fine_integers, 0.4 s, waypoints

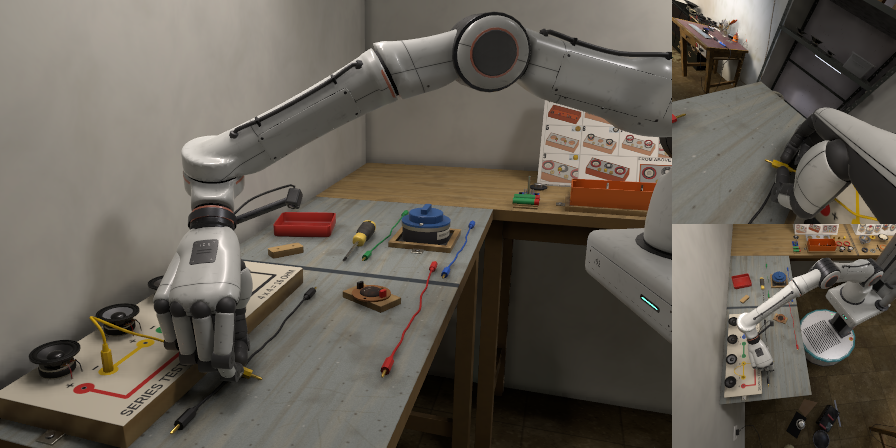R 749 137 809, -10 8 -99, 11 99 7, 0, tips 24 51 155, 26 80 158, 9 62 105, -14 57 94, -30 55 84. Base. Camera 641 865 1232, -4 -96 -29, -100 4 -2
74938,13685,80865,-1685,-30273,-1089,0,2432,5115,15547,2613,7966,15782,865,6156,10520,-1427,5681,9391,-3035,5510,8429,0,0,0

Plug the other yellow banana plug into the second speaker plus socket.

74945,13686,80848,-1684,-30273,-1091,0,2519,5463,15276,2707,7546,15503,869,6153,10016,-1427,5681,8991,-2935,5610,8029,0,-4,0
